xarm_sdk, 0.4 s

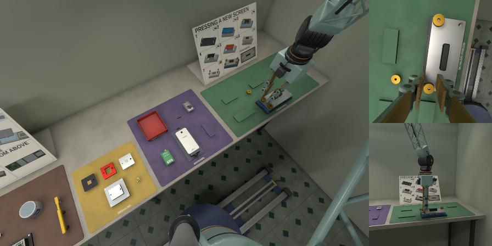R 672 401 64, -1 0 -100, -9 -100 0, 27. Base. Camera 20 260 742, 28 36 -89, 79 -61 0
arm.set_servo_cartesian([671.9, 401.3, 64.4, 180.0, 0.6, -5.4])
arm.set_gripper_position(131)
base.move(0.0, 0.0, 0.0)

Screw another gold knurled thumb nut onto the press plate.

arm.set_servo_cartesian([653.1, 404.1, 64.3, 179.8, 0.0, -5.4])
